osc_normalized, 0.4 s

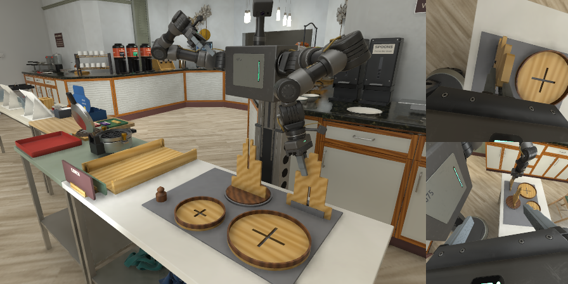R 330 -92 554, -10 78 -62, 89 34 29, 110. L 422 548 156, -5 33 -94, 99 16 0, 8. Base. Camera 1197 986 561, -60 -73 -33, -77 64 -2

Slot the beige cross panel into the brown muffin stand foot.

[0.000, 0.000, 0.000, 0.000, 0.000, 0.000, -1.00, 0.000, -0.001, 0.106, 0.000, 0.000, 0.000, 1.00, 0.000, 0.000, 0.000]
